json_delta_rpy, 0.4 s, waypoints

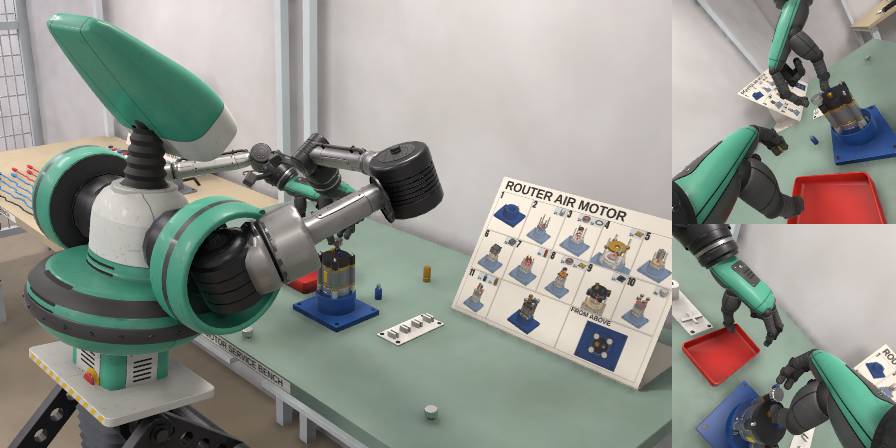R 497 28 162, 0 -2 -100, 98 20 -1, 29, tips 15 25 124, 24 69 126, 6 69 125, -10 39 63, -21 39 58. L 567 144 121, 15 -31 -94, -37 86 -34, 68, tips 15 -5 125, 24 -88 125, 6 -88 125, -10 -40 66, -22 -39 60. Base. Camera -512 -1039 722, 64 68 -34, 73 -68 1

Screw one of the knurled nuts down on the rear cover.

{"right": {"position": {"x": 1.2, "y": 0.0, "z": 0.5}, "rotation": {"roll": 0.8, "pitch": 0.6, "yaw": 45.2}, "grip": 0.31, "thumb": {"thumb_x": -0.7, "thumb_y": -0.7, "thumb_z": 0.0}, "index": {"index_x": 0.0, "index_y": -0.3, "index_z": -0.2}, "middle": {"middle_x": 0.0, "middle_y": 0.8, "middle_z": -0.2}, "ring": {"ring_x": 0.0, "ring_y": 1.3, "ring_z": 2.1}, "little": {"little_x": 0.0, "little_y": -0.1, "little_z": 1.7}}, "left": {"position": {"x": 0.1, "y": 0.0, "z": 0.8}, "rotation": {"roll": 0.0, "pitch": -0.1, "yaw": 0.2}, "grip": 0.72, "thumb": {"thumb_x": 0.1, "thumb_y": 0.8, "thumb_z": 0.0}, "index": {"index_x": 0.0, "index_y": -0.2, "index_z": 0.0}, "middle": {"middle_x": 0.0, "middle_y": -0.2, "middle_z": 0.0}, "ring": {"ring_x": 0.0, "ring_y": 0.0, "ring_z": 0.1}, "little": {"little_x": 0.2, "little_y": 0.0, "little_z": 0.0}}, "base": {"forward": 0.0, "left": -0.2, "turn_left": 0.0}}
